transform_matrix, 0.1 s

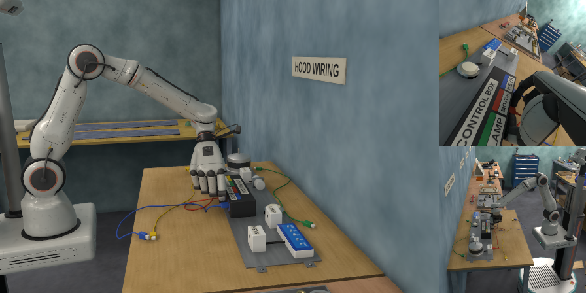R 578 -99 20, 8 -4 -100, -28 -96 2, 6, tips 25 47 154, 30 84 157, 9 64 89, -14 61 80, -31 59 72. Base. Camera 251 -1172 483, 29 93 -24, 95 -30 -2
matrix: 0.957 -0.276 0.084 0.578 -0.273 -0.961 -0.042 -0.099 0.092 0.017 -0.996 0.020; gripper: 0.006; thumb: 0.025 0.047 0.154; index: 0.030 0.084 0.157; middle: 0.009 0.064 0.089; ring: -0.014 0.061 0.080; little: -0.031 0.059 0.072
base: 0.000 0.000 0.000

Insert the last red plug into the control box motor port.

matrix: 0.958 -0.275 0.083 0.578 -0.273 -0.961 -0.042 -0.099 0.092 0.017 -0.996 0.020; gripper: 0.009; thumb: 0.025 0.045 0.154; index: 0.030 0.086 0.157; ring: -0.014 0.062 0.080; little: -0.030 0.059 0.073
